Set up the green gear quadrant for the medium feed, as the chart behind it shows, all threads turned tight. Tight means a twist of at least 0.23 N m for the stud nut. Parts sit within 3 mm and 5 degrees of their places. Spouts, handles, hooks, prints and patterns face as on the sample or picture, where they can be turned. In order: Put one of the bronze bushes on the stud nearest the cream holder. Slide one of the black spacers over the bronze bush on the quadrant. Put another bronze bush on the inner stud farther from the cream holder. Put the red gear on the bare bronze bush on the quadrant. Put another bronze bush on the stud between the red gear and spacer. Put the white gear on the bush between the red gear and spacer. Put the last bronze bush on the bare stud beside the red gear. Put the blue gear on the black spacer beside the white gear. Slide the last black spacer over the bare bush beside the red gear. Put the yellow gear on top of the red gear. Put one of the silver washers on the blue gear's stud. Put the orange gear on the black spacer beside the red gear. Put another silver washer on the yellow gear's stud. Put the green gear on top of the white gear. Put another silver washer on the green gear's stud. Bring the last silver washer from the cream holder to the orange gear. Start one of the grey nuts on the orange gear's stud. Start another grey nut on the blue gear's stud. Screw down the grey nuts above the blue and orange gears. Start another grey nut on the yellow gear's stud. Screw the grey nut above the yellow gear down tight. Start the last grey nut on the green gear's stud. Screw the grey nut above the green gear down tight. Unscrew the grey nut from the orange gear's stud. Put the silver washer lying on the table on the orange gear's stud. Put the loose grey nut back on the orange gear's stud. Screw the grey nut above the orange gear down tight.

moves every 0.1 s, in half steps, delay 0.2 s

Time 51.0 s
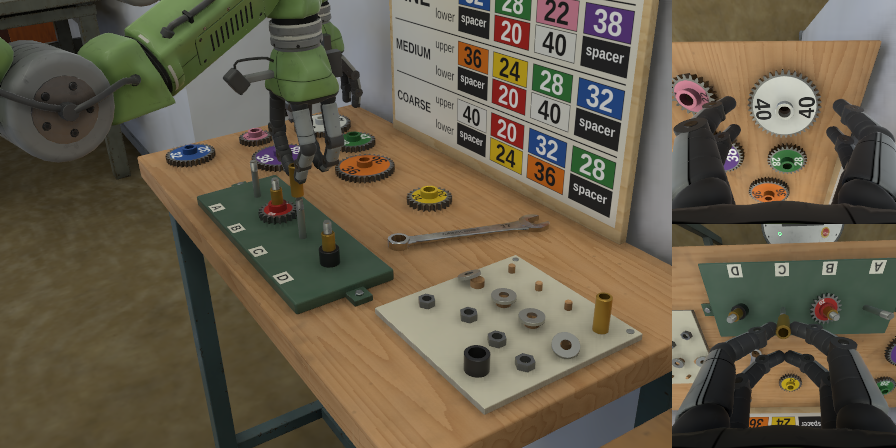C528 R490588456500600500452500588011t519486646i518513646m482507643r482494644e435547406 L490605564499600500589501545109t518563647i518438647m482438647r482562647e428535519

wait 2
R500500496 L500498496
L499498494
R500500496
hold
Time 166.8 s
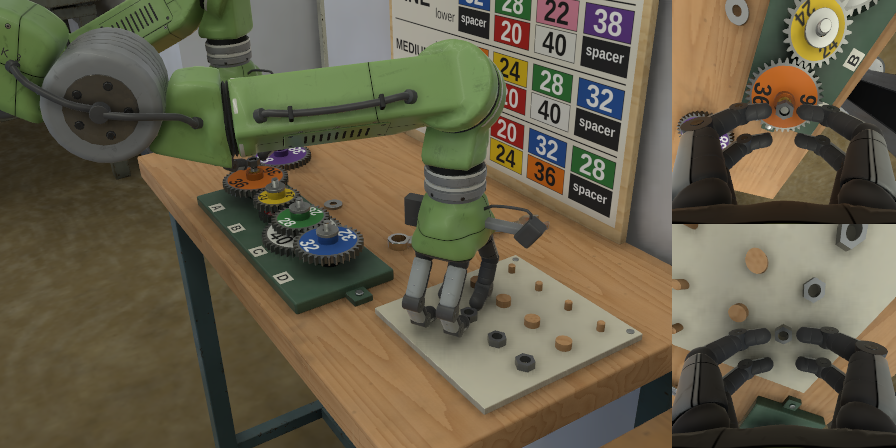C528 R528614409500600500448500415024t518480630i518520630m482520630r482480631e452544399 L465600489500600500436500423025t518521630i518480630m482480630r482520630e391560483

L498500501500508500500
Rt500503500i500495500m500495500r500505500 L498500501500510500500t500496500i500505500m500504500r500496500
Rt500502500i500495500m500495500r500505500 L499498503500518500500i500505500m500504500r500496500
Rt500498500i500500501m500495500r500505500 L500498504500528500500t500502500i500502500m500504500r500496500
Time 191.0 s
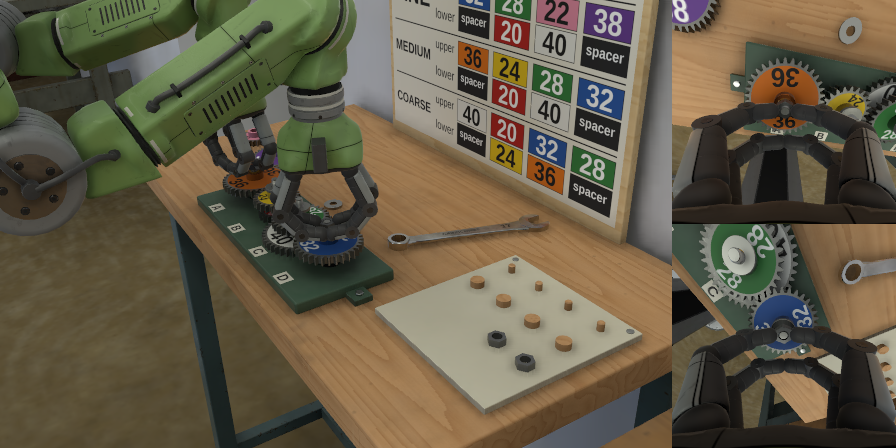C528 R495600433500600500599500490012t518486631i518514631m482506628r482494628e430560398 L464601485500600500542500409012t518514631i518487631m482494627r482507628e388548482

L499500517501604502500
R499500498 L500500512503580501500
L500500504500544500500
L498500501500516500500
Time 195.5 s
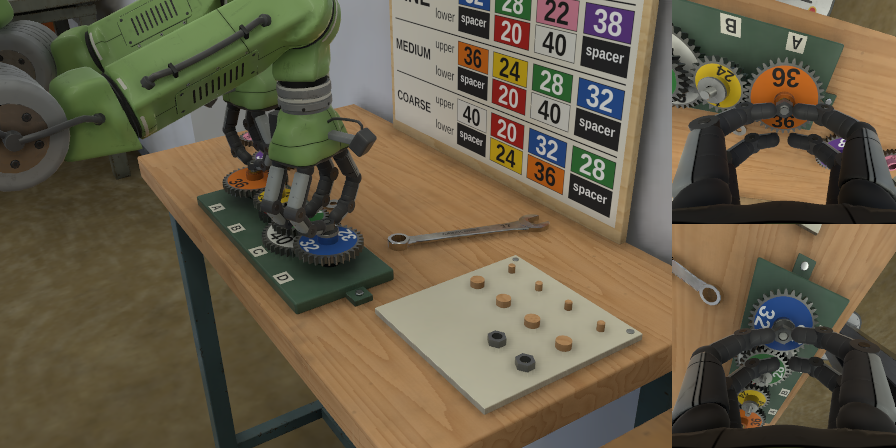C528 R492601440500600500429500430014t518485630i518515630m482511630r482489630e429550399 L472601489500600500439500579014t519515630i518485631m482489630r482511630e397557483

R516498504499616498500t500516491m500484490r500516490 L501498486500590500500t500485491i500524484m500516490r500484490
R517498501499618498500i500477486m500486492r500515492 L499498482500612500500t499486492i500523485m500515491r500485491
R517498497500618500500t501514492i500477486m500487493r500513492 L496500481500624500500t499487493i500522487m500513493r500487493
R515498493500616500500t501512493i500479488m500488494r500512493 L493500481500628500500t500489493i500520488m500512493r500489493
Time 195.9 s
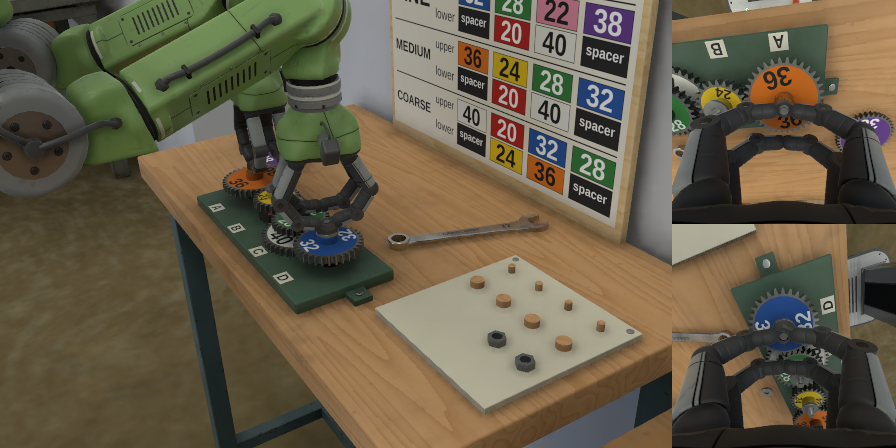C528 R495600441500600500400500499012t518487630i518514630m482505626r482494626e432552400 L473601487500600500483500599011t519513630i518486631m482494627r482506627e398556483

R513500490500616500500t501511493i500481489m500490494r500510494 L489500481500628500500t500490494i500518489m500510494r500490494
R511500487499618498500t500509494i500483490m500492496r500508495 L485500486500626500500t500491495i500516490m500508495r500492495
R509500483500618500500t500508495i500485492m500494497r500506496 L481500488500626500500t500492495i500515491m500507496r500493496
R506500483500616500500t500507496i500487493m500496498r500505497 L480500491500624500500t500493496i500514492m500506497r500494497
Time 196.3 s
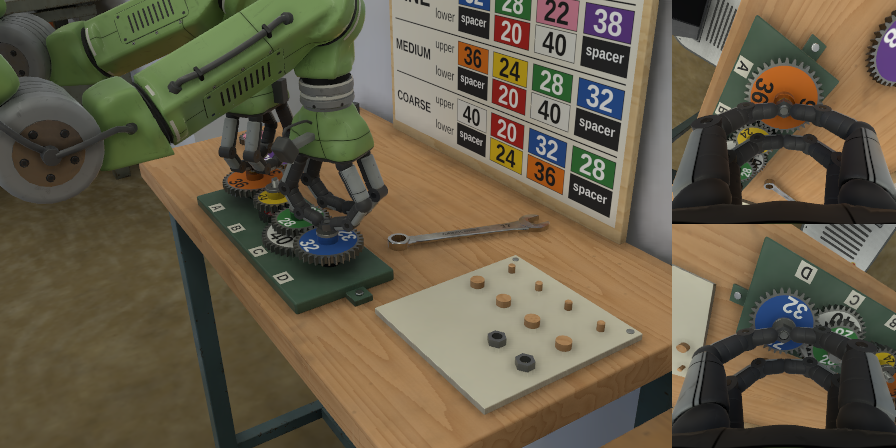C528 R498600440500600500431500573011t519487630i518514631m482505627r482494627e434555401 L472601483500600500567500575011t518513630i518486631m482494628r482506628e396554482

R501500483500616500500t500506497r500504498 L481500495500608500500i500513493m500505498r500495498
R499500482500618500500i500488494m500497499r500503498 L485500498500584500500t500493497m500504498r500496498
R496500481500618500500i500489494 L490502499500550500500i500512494
R491500482498618501500t500506497m500498499 Lt500492496i500511494r500497498
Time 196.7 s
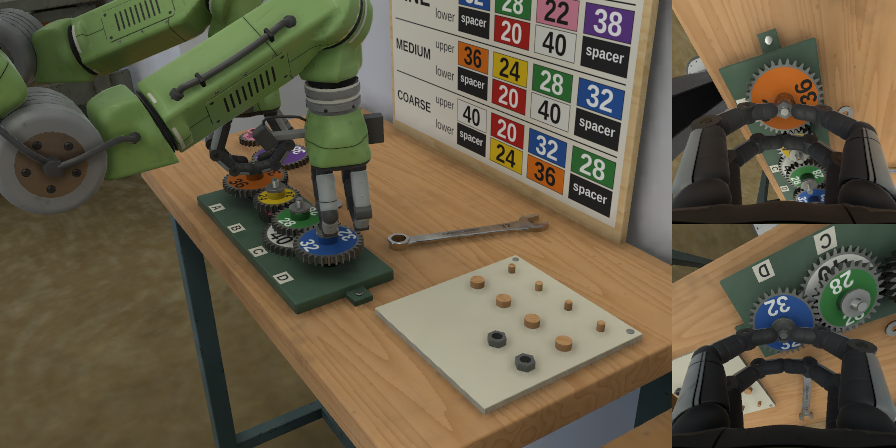C528 R500600437500600501507499600012t518486631i518514631m482506627r482494628e434557401 L468600482500600500600500504013t518515631i518486631m482494628r482506628e392552482

R489500486498616501500 Lm500503498
R486500488500616500500
R482500490500618500500 Lt500493496
R481500492500616500500r500503498
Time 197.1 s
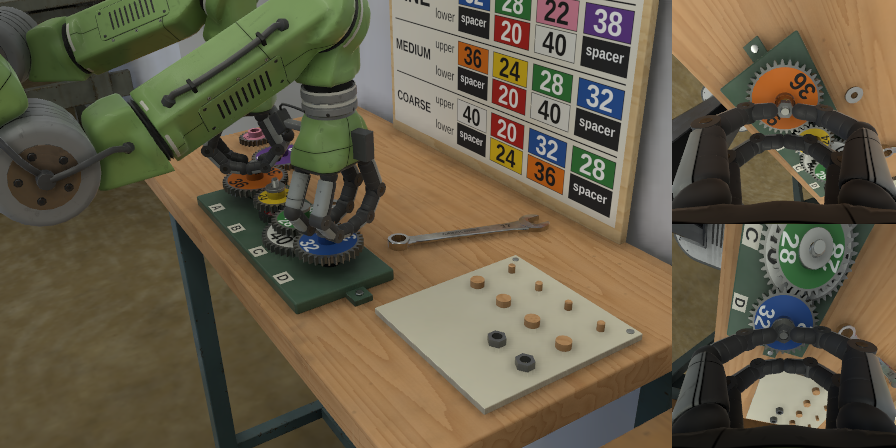C528 R498600434500600500579500562012t518486631i518514631m482506627r482493628e432560399 L468600482500600501599500489013t518515631i518486631m482494628r482506628e392552482

R484500496500598500500 Lt500492495
R487500498500576500500t500506496
R493500500500544500500 Li500512494m500504497r500496497
R496498500500518500500
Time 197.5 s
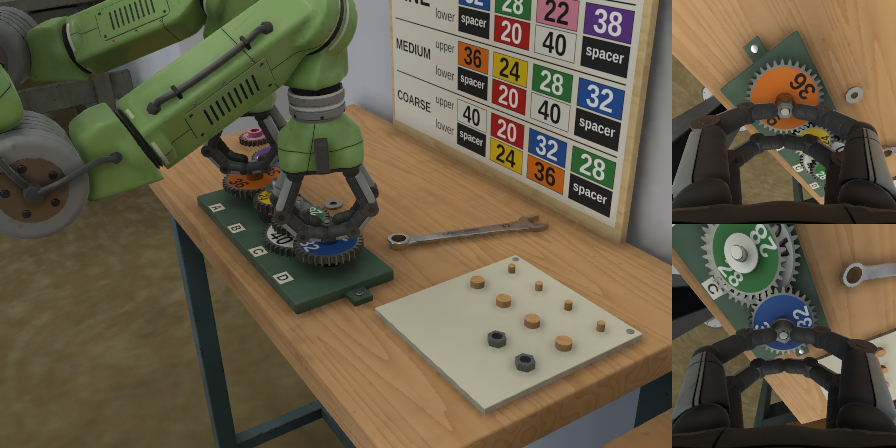C528 R495600433500600500600500492012t518486631i518514631m482506627r482493628e429561398 L468600482500600500599500489014t518515631i518486631m482494628r482506628e392552482

Rm500497498r500504498
R499500498t500507496i500488494m500496498 Lt500491495
Li499513494m500505498r500495498
hold
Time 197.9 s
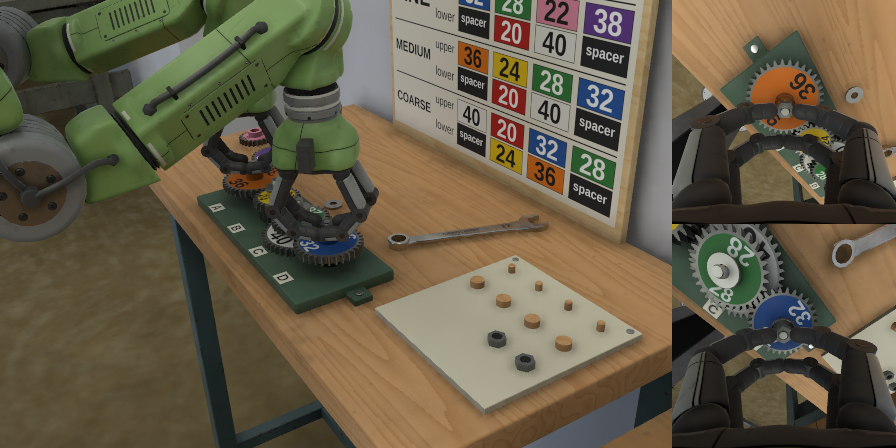C528 R494600433500600500598500478012t518486630i518514631m482506627r482493628e429561398 L468600482500600501599500489014t518515631i518486631m482494627r482506627e392552481

L499500498500500500500
Li499513494m500505497r500495497
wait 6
Ri500489494 Li499512494
R499498498500496500500t500503498i500495497m500499499r500501499 L499500498500496500500t500496498i500506498m500502499r500498499
R499498498500490500500t500499500i500499500m500501500r500499500 L501502497498490501500t500501500i500501500m500499500r500501500
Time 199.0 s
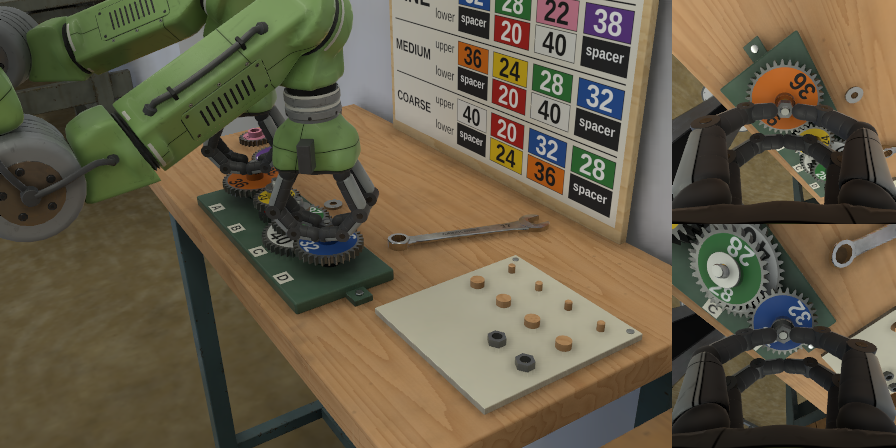C528 R494600433500600500598500479012t518486630i518514631m482506627r482494628e429561398 L468600482500600501599500489013t518515631i518486631m482494628r482506628e392552481

R502500499500476500500i500501500m500502500r500498500 L503504498498476501500i500499500m500498500r500502500
R504500500500458500500t500498500i500502500m500502500r500498500 L504502500500458500500t500502500i500498500m500497500r500503500
R510500501500426500500t500498500i500502500m500503500r500497500 L509502499500434500500t500503500i500497500m500497500r500503500
R515498502500398500500t500496500i500503500m500503500r500497500 L513500502499414498500t500504500i500496500m500497500r500503500
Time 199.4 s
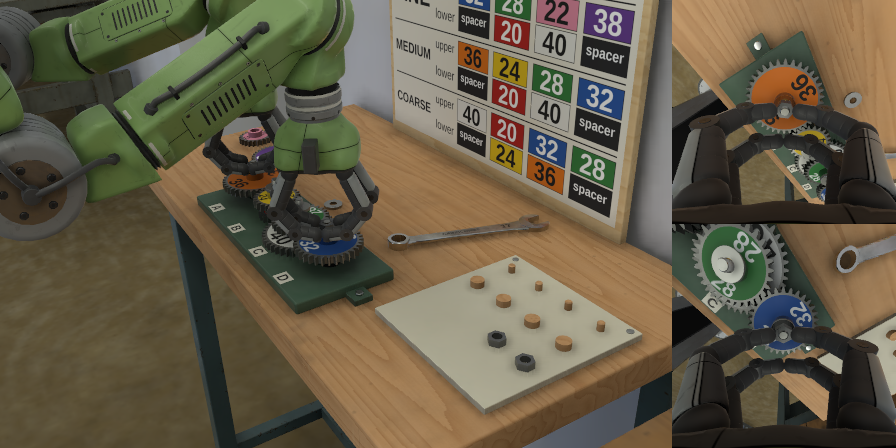C528 R495601432500600500600500495015t518484631i518516631m482507628r482492628e430561398 L468601482500600500600500505016t518516631i518485631m482492628r482508628e393552482

R516498507500382500500t500496499i500505499m500508501r500492501 L513498506499402498500t500504500i500496500m500492501r500508501
R513498511500378500500t500497500i500504499m500508502r500493502 L511498510500400500500t500501500i500498500m500492502r500508502
R510498513500378500500t500499500i500501499m500507502r500493502 L509498511500400500500
R507498515502378499500t500501500i500499500m500504502 L507498512500402500500i500501500
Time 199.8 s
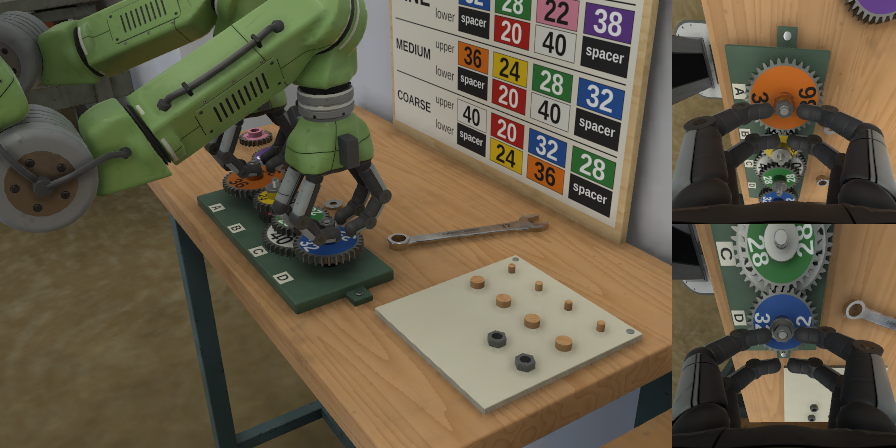C528 R498601434500600500575500566024t518480630i518520631m482514628r482486629e433559400 L471601483500600500577500564024t518520631i518481631m482485629r482514629e396554482

R503498517502378499500t500502500r500498501 L504498511500408500500t500499500m500498501r500502501
R500498516500378500500 L502500511500418500500
R497498518499380498500 L500500507500448500500
R491500517500380500500m500501500
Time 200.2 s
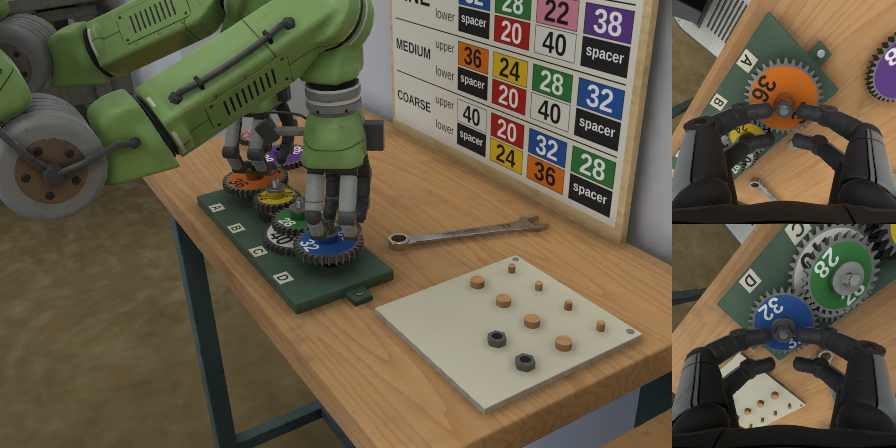C528 R500600437500600500498500600022t518481630i518519630m482517630r482482630e434557401 L473601485500600500522500598022t518519631i518482631m482482630r482518630e398555482

R489500516502378499500
R487498513502378499500
R483498510500378500500
R481498507500380500500
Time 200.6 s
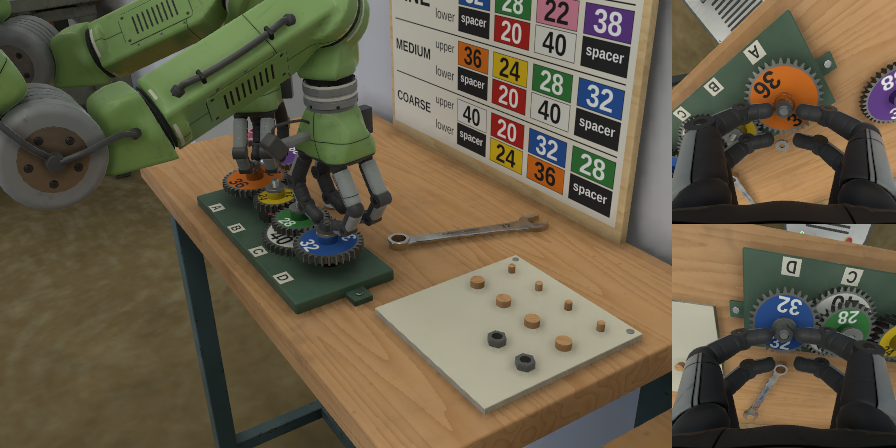C528 R498601440500600500423500564021t518482630i518519630m482518630r482482630e434555401 L473601486500600500513500599021t518519631i518482631m482482630r482518630e398555482

R480500502500380500500
R480500498500380500500
R481500495500378500500
R481498492502380499500
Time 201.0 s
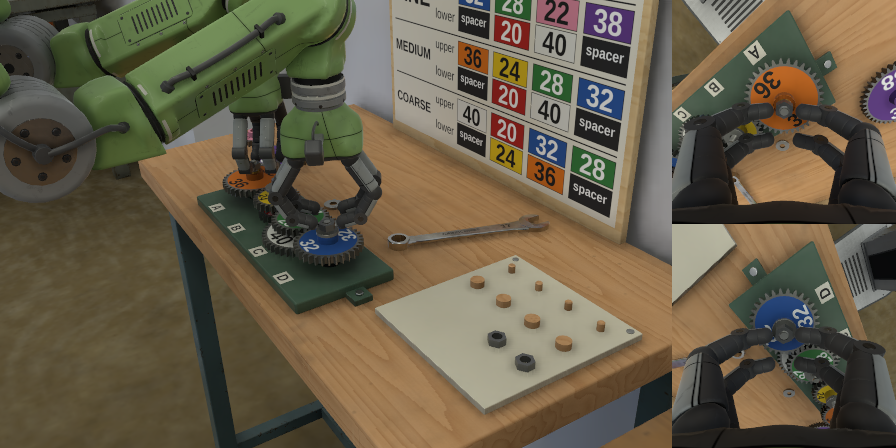C528 R495601441500600500401500484021t518482630i518519630m482518630r482482630e431553400 L473601486500600500513500599021t518519631i518482631m482482630r482518630e398555482

R483498491502394499500
R488498491500412500500
R493500492500446500500
hold
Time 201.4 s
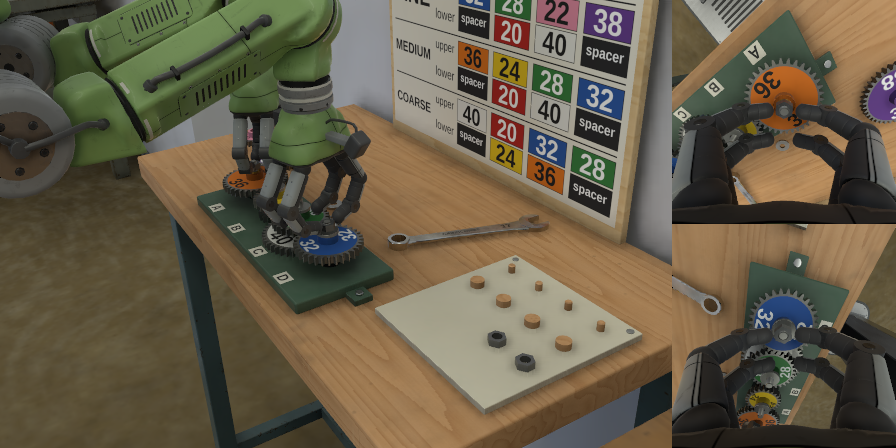C528 R492600440500600500439500421021t518482630i518519630m482518630r482482630e428550398 L473601486500600500513500599021t518519631i518482631m482482630r482518630e398555482

hold
R498498501
Rt500503500i500497500m500498500r500503500 Lt500496499i500503499m500503500r500497500
R498498501500504500500t500505500i500495500m500495500r500505500 Lt500494499i500505499m500505500r500495500
R498500501500508500500 Li500505500
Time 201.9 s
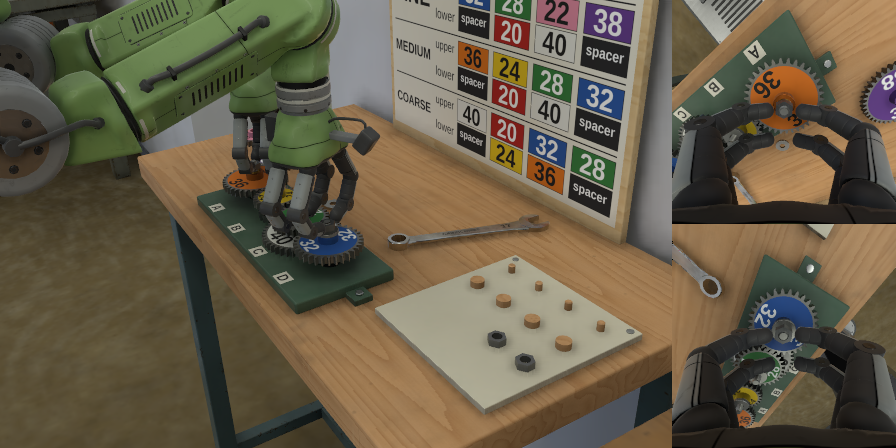C528 R492600439500600500447500415020t518482630i518518630m482518630r482482630e428550398 L473601486500600500513500599020t518518631i518482631m482482631r482518630e398555482

R500500500500516500500t500504500i500495500m500495500r500505500 Lt500496500i500505500m500505500r500495500
R501498502499526498500t500498500i500501500m500495500r500504500 Lt500502500i500501500m500501500r500499500
R503498505500550500500t500501498i500495497m500496498r500504498 Lt500496496i500510494m500509495r500491495
R507500508500574500500t500509494i500485491m500488492r500512492 L497500499502502499500t500489492i500519487m500517488r500483488
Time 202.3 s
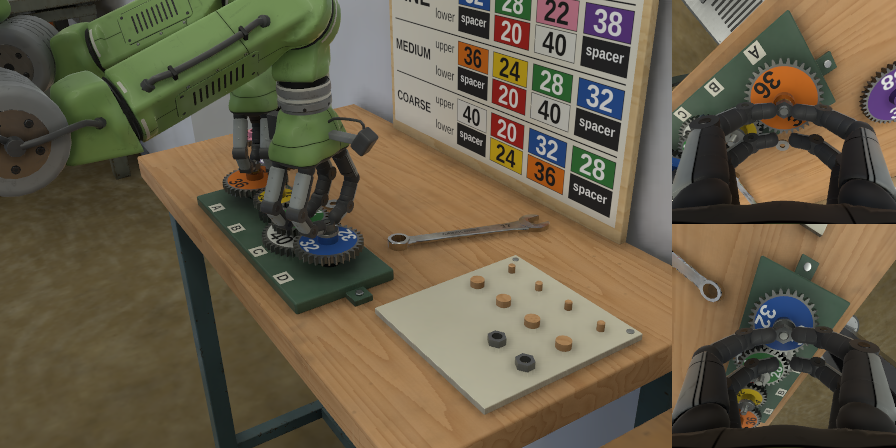C528 R492600440500600500438500422014t518485631i518515631m482513630r482488630e428550398 L473601486500600500513500599013t518514631i518485631m482487631r482512630e398555482

R511500507500594500500t500515490i500477485m500481486r500519485 L497500499502508499500t500485490i500523484m500521485r500479485
R514498508500608500500t500515491i500477485m500482487r500518487 L497500499500510500500t500487492i500521486m500514491r500486491
R516498504500614500500t500516490i500476485m500484490r500516490 L499500498500512500500t500485492i500523485m500515491r500485491
R516498500500616500500t500515492i500478487m500486493r500514492 L499500498500512500500t501486493i500522487m500514492r500486492
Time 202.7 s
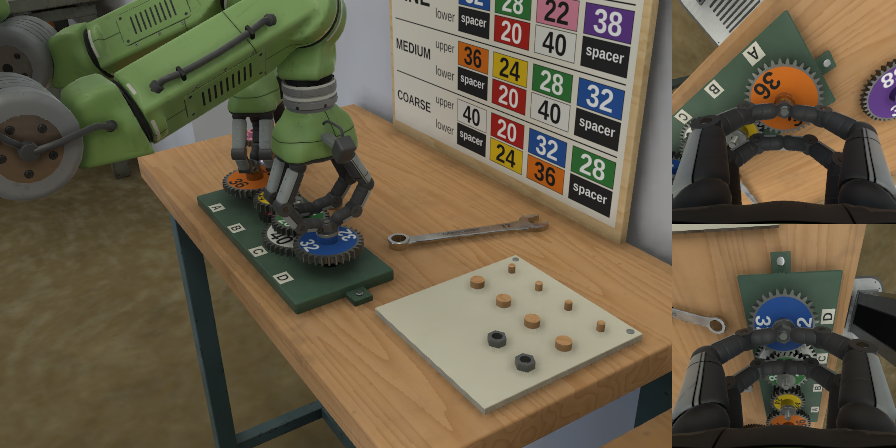C528 R494601441500600500404500473012t518486630i518514630m482506625r482494626e431553400 L473601486500600500517500599012t518514629i518486630m482494626r482506626e398555482

R517500497500616500500t500513492i500479487m500488493r500513493 Lt501487493i500521487m500513492r500487492
R515500493500618500500t500512493i500481489m500490495r500511494 Lt500488493i500520488m500512493r500489493
R513500490500616500500t500510494i500483491m500492496r500509495 Lt500490494i500518489m500510494r500491494
R511500487500616500500t500508495i500485492m500494497r500507496 Lt500491496i500516491m500508496r500492496
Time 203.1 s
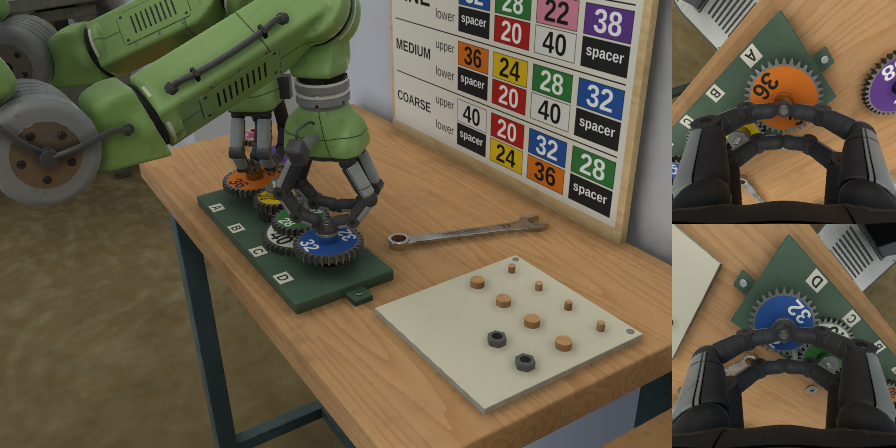C528 R498600441500600500415500552011t519487630i518514631m482505627r482494627e434555401 L473600486500600501522500598011t519513630i518486631m482494627r482506627e398555482

R510500485500616500500t500507496i500487493m500496498r500505497 Lt500492496i500515492m500507497r500493497
R506500483500616500500i500488494m500497498r500504498 Lt500493496i500514492m500506497r500494497
R503500482498616501500t500506496i500489494 Li500513493m500505497r500495497
R499500482498616501500t500506497i500489495m500498499r500503499 Lt500494497m500504497r500496497
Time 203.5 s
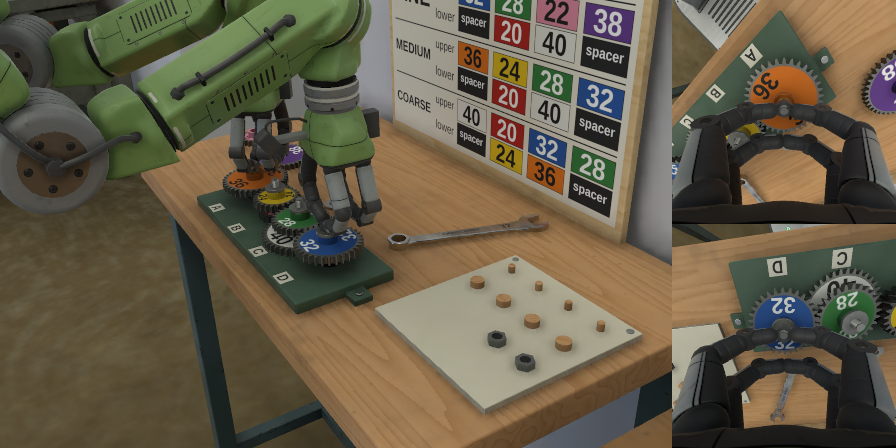C528 R500600438500600501480499598011t519487630i518514631m482506627r482494628e434557401 L473600486500600500522500598011t519513630i518486631m482494628r482506628e398555482

R494500483499616498500i500490495 Li500512493
R492500484499616498500 Li500512494m500503498r500497498
R489500486500616500500r500503498 Lt500495497
R486500488500618500500t500505497
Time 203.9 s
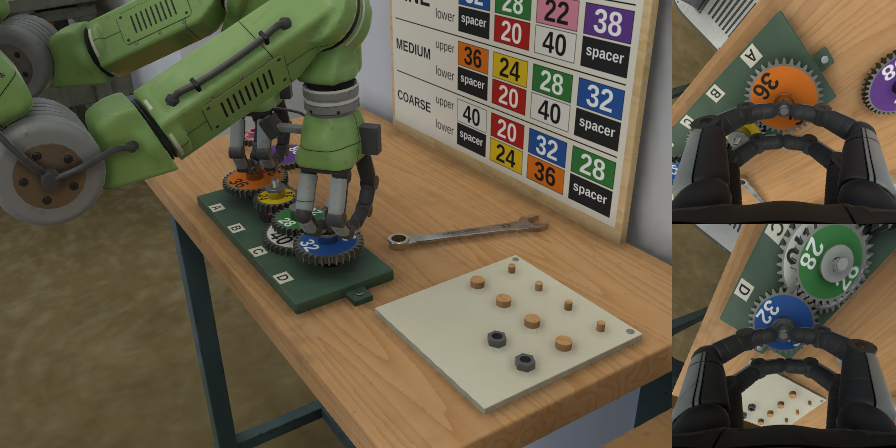C528 R499600434500600500558500581011t519486630i518514631m482506628r482494628e433559400 L473600486500600500522500598012t519513630i518486631m482494628r482506628e398555482

R483500491500618500500
R483500494500614500500
R484500496500598500500
R487500498500576500500 Lt500494497i500512493m500504497r500496497
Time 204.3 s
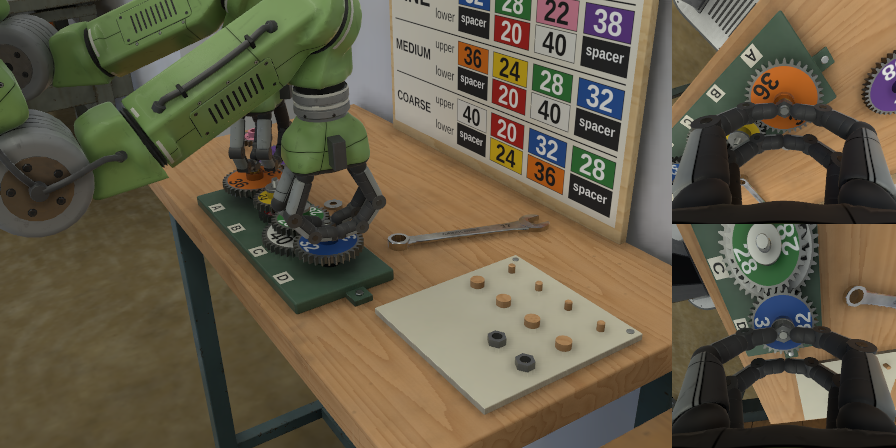C528 R496600433500600500599500513011t519486631i518514631m482507628r482494628e430561399 L473600485500600500522500598012t519514630i518486631m482494628r482506628e398555482

R493500500500544500500
hold
R497500499t500507496i500490494m500496498 Li501513493m500505498
R497500499500500500500 Lt500493497r500495498
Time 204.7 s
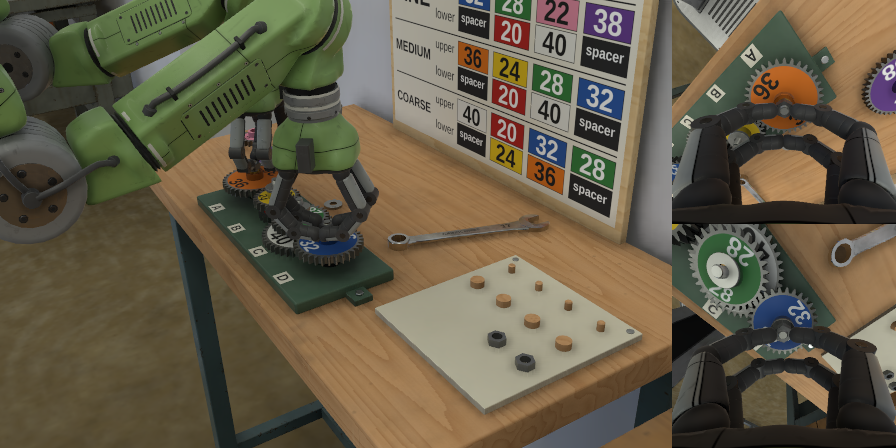C528 R494600433501600500597500477011t519486631i518513631m482507628r482494628e429562398 L473600485500600500522500598012t519513630i518486631m482494627r482506627e398555482

Li501513492m500505497
Li501513492
Rt500505497i500492496m500497498 L497502499499504498500t500492496i501516491m500507496r500493496
R499500498500496500500t500502500i500497499m500499500r500501500 L496502498499518498500t500486492i501523484m500514490r500486490
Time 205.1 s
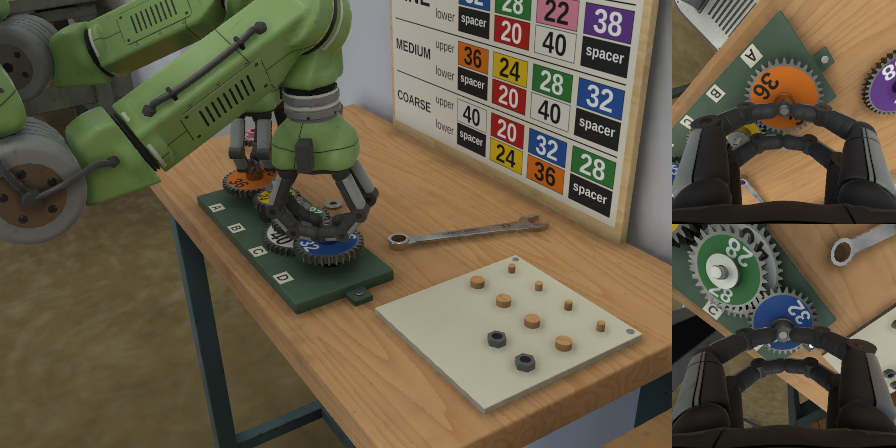C528 R494600433501600500597500477011t519486630i518513631m482506628r482494628e429562398 L473600485500600500522500598012t519513630i518486631m482494628r482506628e398555482

R500500500500490500500t500499500i500501500m500501500r500499500 L495502496500532500500t499484490i501526481m500518487r500482487
R502500499500476500500t500498500 L494502494500544500500t499482489i501528479m500519486r500481486
R504500500500458500500t500498500i500502500m500502500r500498500 L496502493500552500500i501528479r500482487
R510500501500426500500t500497500i500502500m500503500r500497500 L496502493500556500500i501528480
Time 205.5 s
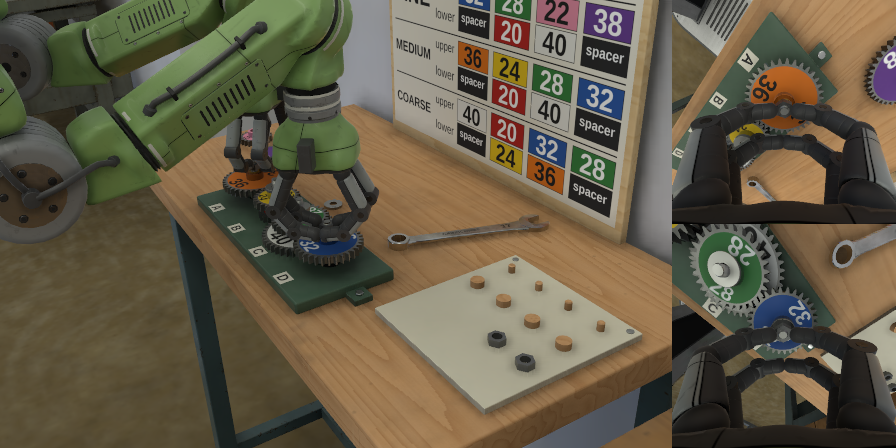C528 R495600432500600500599500484014t519485631i518515631m482507628r482493628e430562398 L472600485500600500540500592013t518514631i518486631m482494627r482505627e397555482

R515500502500398500500t500495500i500505500m500507501r500493501 L498502492500554500500
R517500506500384500500t500497500i500505500m500508502r500491502 L498504492500548500500
R517500509500380500500t500499500m500507502r500492502 L499504491500540500500
R513500511500380500500i500501500m500505502 L501504490498530501500
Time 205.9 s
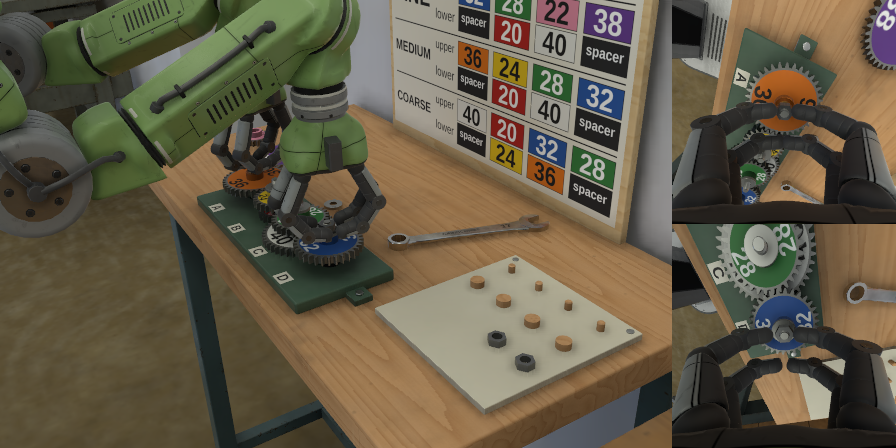C528 R497600433500600500588500547022t519480631i518519631m482513629r482487629e432561399 L471600484500600501569499573013t518514631i518485631m482494627r482505627e396554482

R512500512500378500500i500498500r500497501 L501502490498522501500
R507500512500380500500 L501502490499514498500
R504498514500380500500m500501500 L503502489499506498500
R499498514502380499500
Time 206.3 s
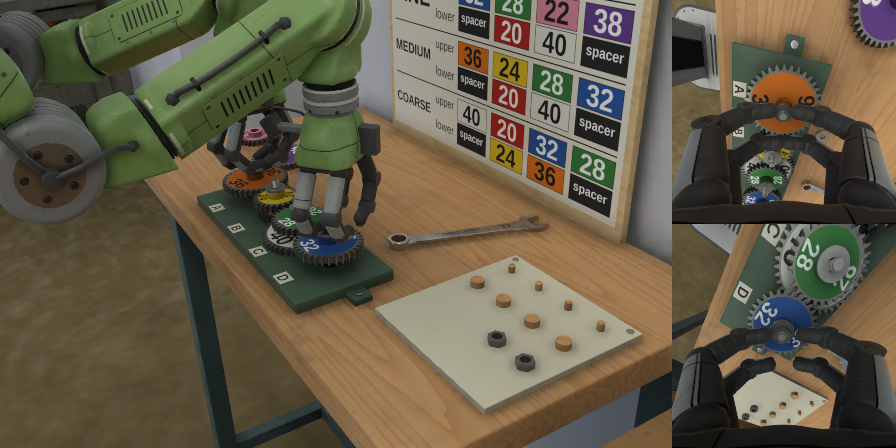C528 R499600436500600500523500597022t519481631i518519631m482518631r482482630e434558401 L470600484500600501579500561012t518513631i518485631m482494627r482505627e395554482

R495500515502380499500
R493502511500380500500
R490500511500380500500
R485500507500380500500
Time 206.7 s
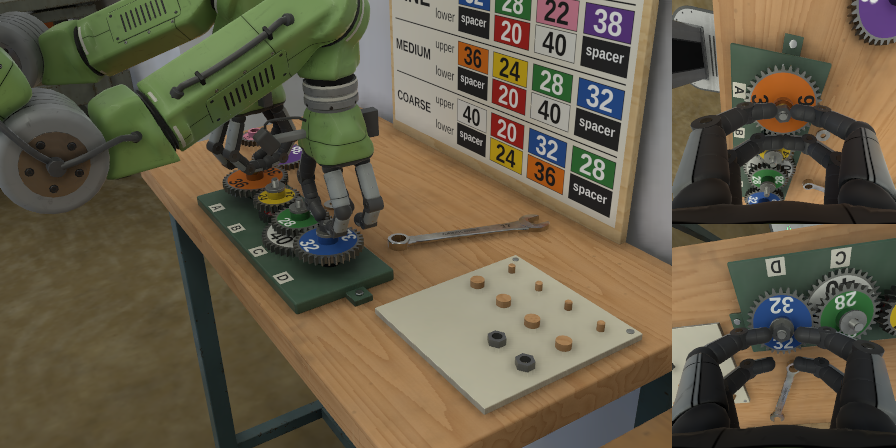C528 R499600440500600500442500581021t519481631i518518631m482518630r482482631e435556402 L470600484500600500579499561012t518513631i518486631m482494627r482505627e395554482

R483500503500380500500
R482500501500380500500
R484500496501380502500
R483500491501380502500
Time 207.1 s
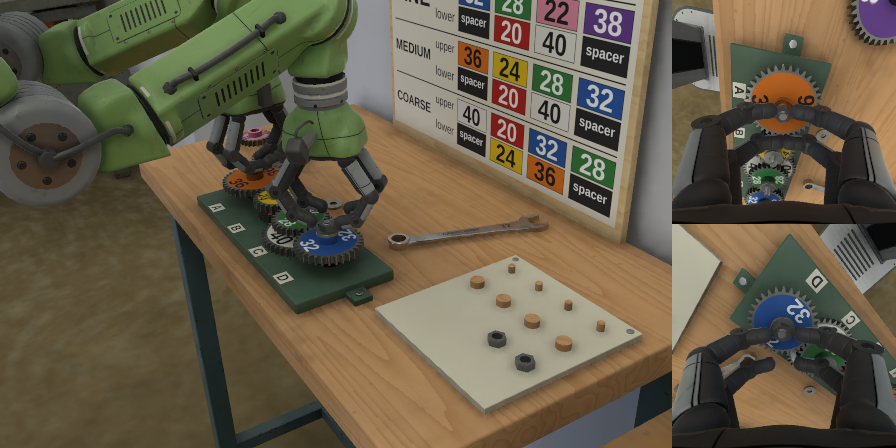C528 R495600442500600499401500510021t519481631i518518631m482518630r482482631e432554401 L470600484500600500579499561012t518513631i518486631m482494627r482505627e395554482

R484500489501384502500
R488500488502394499500
R490500487502412499500
R495500491500446500500
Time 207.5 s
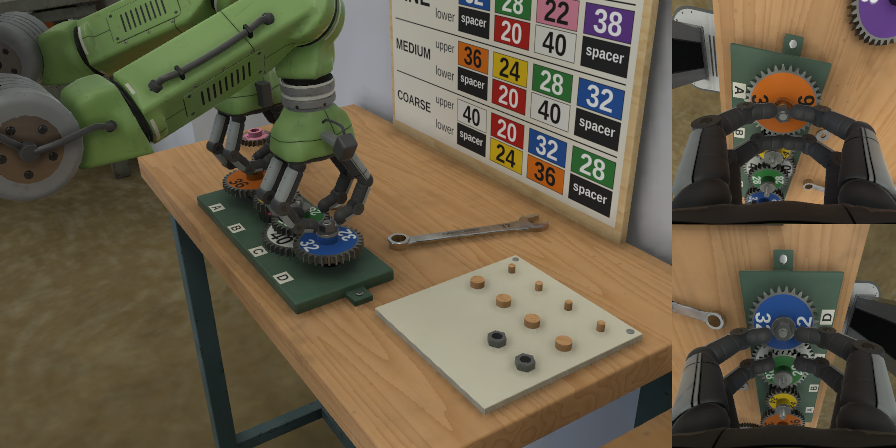C528 R492600441500600500424500435021t519481631i518518631m482518630r482482631e429552399 L470600484500600500579499561012t518513631i518486631m482494627r482505627e395554482

R499500494
hold
hold
hold
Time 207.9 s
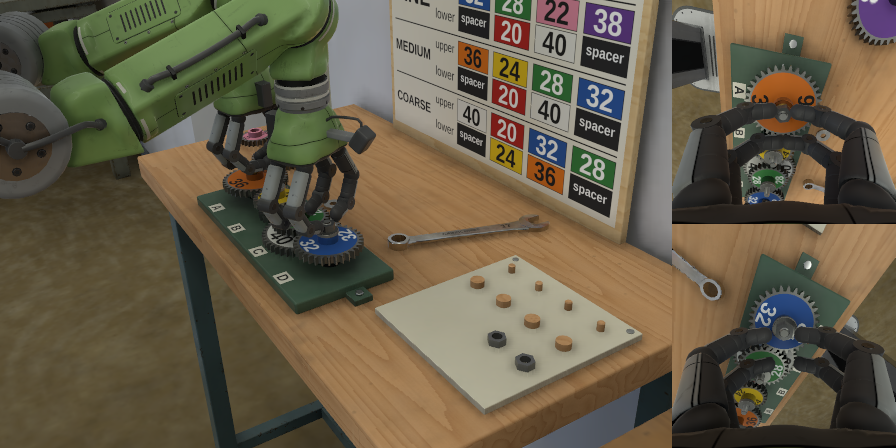C528 R491600440500600499442500419021t519481631i518518631m482518630r482482631e428551398 L470600484500600500579499561012t518513631i518486631m482494627r482505627e395554482

R501500495
R503502493 Lt501482489i500529479
R505502492
Re496488498
R501500495 Lt499482487i500527481
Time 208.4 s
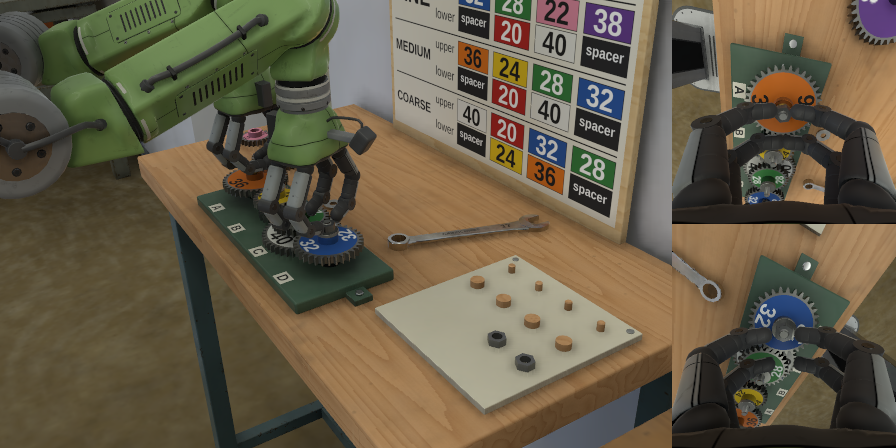C528 R492601440500600500441500419021t519481631i518518631m482518630r482482631e428551398 L470600484500600500580500561010t519513631i518486631m482494627r482505627e395554482

hold
hold
L503498493500500500500
L503498493
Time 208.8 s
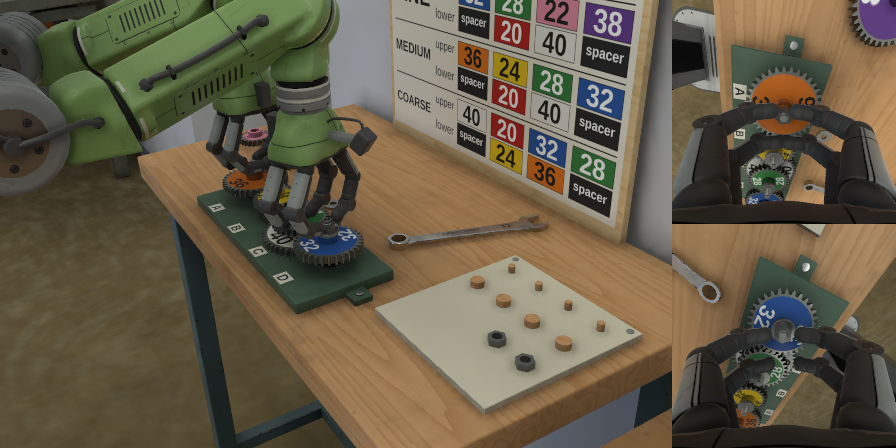C528 R492601440500600499441500419021t519481631i518518631m482518630r482482631e428551398 L470601485500600500579500561010t518512631i518487631m482494627r482505627e395554482

hold
hold
R499500498502502499500t500501500i500499500m500499500r500501500 L506498487t501484489i500524483m500517488r500483489
R502500499502508499500t500505500i500495500m500495500r500505500 L508498486499504498500t501493496i500512494m500508496r500492496
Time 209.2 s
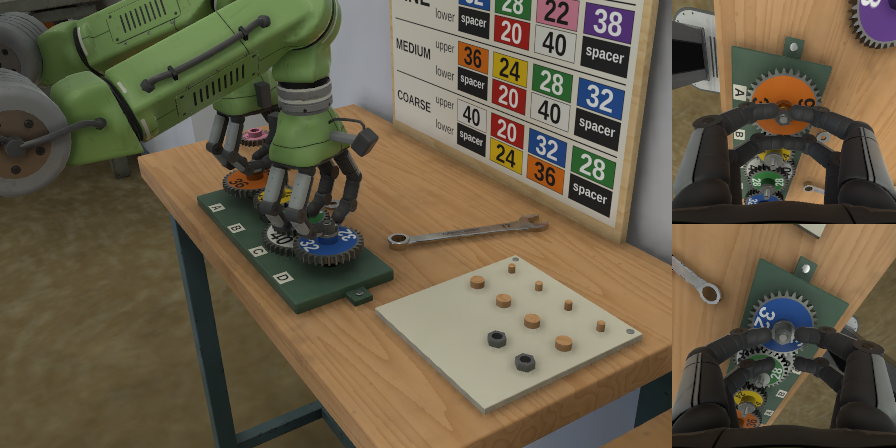C528 R492601439500600500441500419021t519481631i518518631m482518630r482482631e428551398 L470601485500600501579500561009t517512631i518487631m482494627r482505627e395554482

R502500499500516500500 L507498484t500501500i500501500m500501500r500499500
R504500500500528500500t500505500i500495500m500495500r500505500 L508498486i500499500m500498500r500502500
R507500500501550502500t500501500i500500499m500495500r500505500 L507490489500500500500t499502500i500498500m500497499r500503499
R510500501501572502500t500504496i500490494m500492495r500508495 L503478501500498500500t500501499i500497500m500497499r500503499
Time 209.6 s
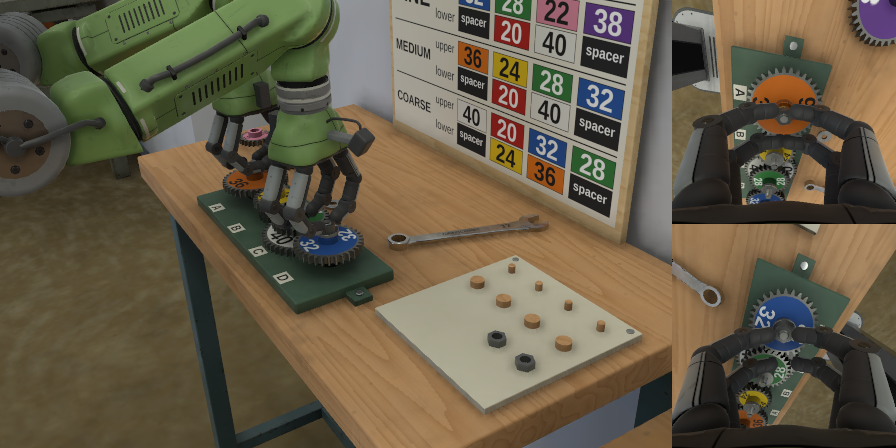C528 R492601440500600500433500426014t519485631i518515631m482514630r482486631e428551398 L470601484500600500580499560012t518514632i518487631m482493628r482506628e395554482

R514500503500596500500t500510492i500481488m500484489r500516489 L493462527500496500500t500503500i500497500m500496500r500504500
R513500506499610498500t500515489i500475483m500480484r500520484 L485452556500494500500t501509500i500491499m500488502r500512502
R515498505499618498500t499512493i500477485m500486490r500515490 L475452587500490500500t501513500i500487499m500483503r500518503
R517496506500620500500t499512494i500476485m500486492 L471462611500486500500t501516501i500483502m500479504r500521504
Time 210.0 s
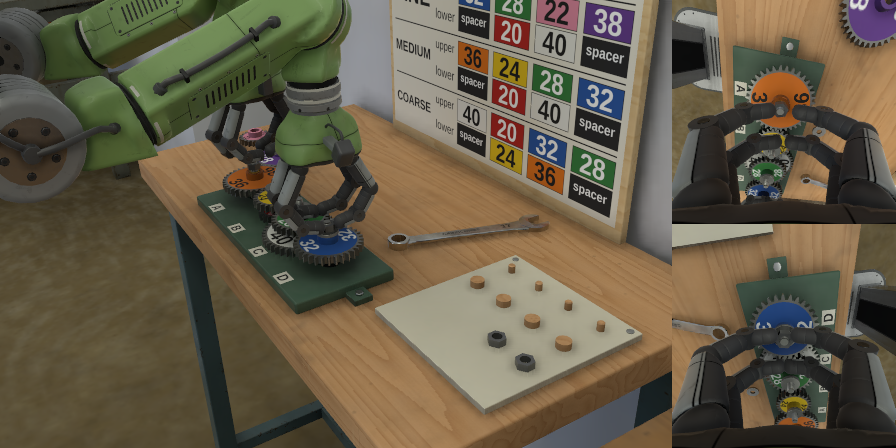C528 R495601440500600500402500480010t519488628i518514630m482506625r482494626e431553400 L470594488500600500579499562020t518518631i518482631m482488628r482511628e395552483

R520498502500620500500i500478486m500487493r500514492 L468476626501486502500t500513504i500486505m500482506r500518506
R519498500502620499500t500510494i500479487m500488494r500512493 L468490629501486502500i500491504r500512505
R521498497499620498500t500509495i500480489m500490495r500510495 L469500631501486502500
R520498495499616498500t500507496i500483491m500492496r500508496 L471504627500486500500t500501501
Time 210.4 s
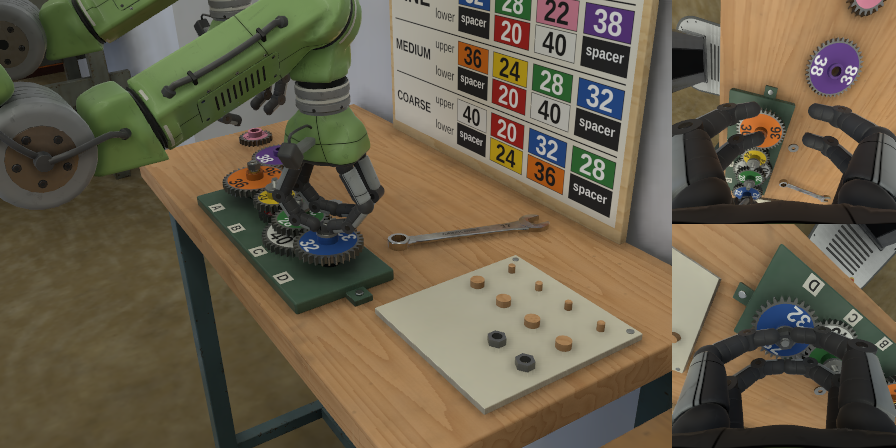C528 R497601439499600500420499561009t518489629i518514630m482506626r482494627e433555401 L463588512501600500572500569053t518534634i518465635m482467634r482533634e394548488

R519498493499600498500t500506496i500484492m500494497r500506496 L475506610501488502500
R519498493499578498500t500505497i500486493m500496498r500505497 L481506586501490502500
R519498496499546498500t500504498i500488494m500497499r500504498 L491506552
Ri500489495m500498499r500503499 L499504526503496501500
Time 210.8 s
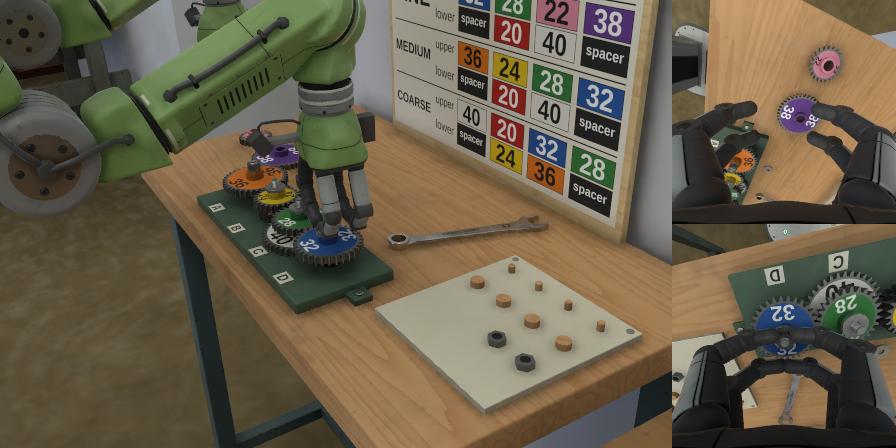C528 R498601437499600500479500598009t518488630i518513631m482505627r482494627e434557401 L457589535500600499566501575055t518535635i518464635m482465635r482535635e396547495

Rt500504498i500490495r500502499 L502502508
Rm500498499
Ri500491495m500498499
Rm500499499r500502499
